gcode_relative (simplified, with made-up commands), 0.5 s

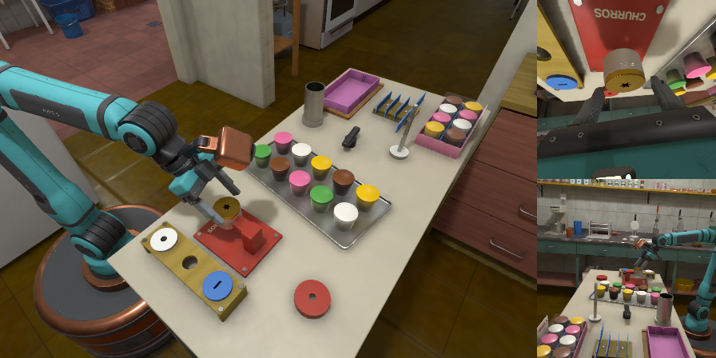R 620 49 115, 60 5 -80, -8 100 0, 75. Base. Camera 898 -290 642, -31 61 -73, 91 41 -4

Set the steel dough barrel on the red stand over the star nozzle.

G91 G1 X-3.6 Y4.6 Z23.1 A-0.1 B0.6 C1.5 S88.3
